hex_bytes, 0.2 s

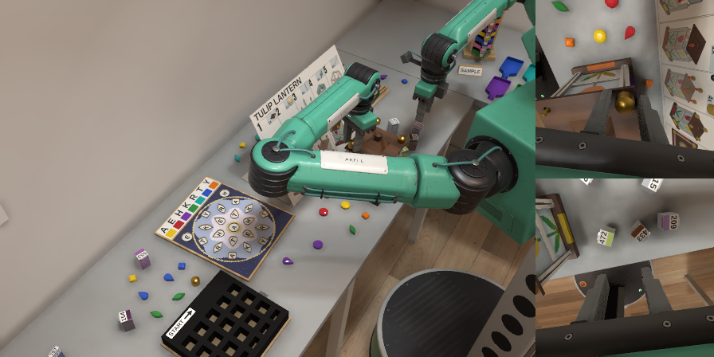R 441 994 1193, 1 100 0, 60 0 80, 40. L 223 1000 1072, 0 100 -1, -54 1 84, 32. Base. Camera 1176, -1 73 68, 100 1 0

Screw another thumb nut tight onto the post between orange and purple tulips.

800800800800800800A398008008007FE7FF8ECB64800800800
